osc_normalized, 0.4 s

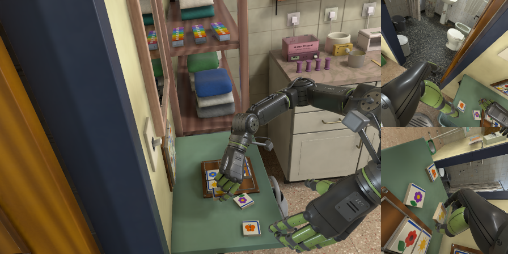R 480 -258 55, 58 -1 -82, 8 100 5, 28, tips 15 17 124, 15 74 125, 7 44 63, -10 42 56, -22 42 51. L 389 38 285, 29 -69 -66, -77 -58 27, 96, tips 15 12 123, 21 -106 124, 4 -106 125, -13 -107 122, -28 -104 102. Base. Camera 574 414 738, -3 -84 -54, -99 12 -12

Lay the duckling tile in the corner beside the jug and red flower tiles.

[-0.228, -0.121, 0.015, 0.051, -0.001, 0.779, 0.75, 0.000, 0.000, 0.000, 0.000, 0.000, 0.000, 0.000, 0.000, 0.000, 0.000, 0.000, 0.000, 0.000, 0.000, 0.000, 0.000, 0.000, 0.000, 0.000, 0.000, 0.000, -1.00, 0.000, 0.000, 0.000, 0.000, 0.000, 0.000, 0.000, 0.000, 0.000, 0.000, 0.000, 0.000, 0.000, 0.000, 0.000, 0.000, 0.000, 0.000]
